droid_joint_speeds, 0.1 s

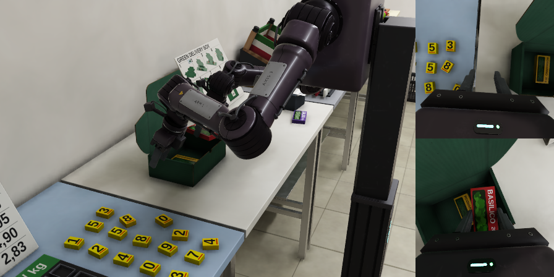R joints 19 13 -42 96 -47 -89 107, 480 -42 116, 39 -14 -91, -32 -95 1, 53. L joints 12 52 -26 111 -63 -49 103, 478 260 140, 43 -1 -90, -1 -100 0, 44. Torso joints 915. Base. Camera -213 1346 783, 40 -82 -41, -90 -44 0

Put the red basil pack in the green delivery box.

[0.48, -0.39, -0.50, -0.56, -0.09, 0.25, 0.00, 0.53, 0.00, 0.00, 0.00, 0.00, 0.00, 0.00, 0.00, 0.60, 0.000, 0.000, 0.000, 0.00]
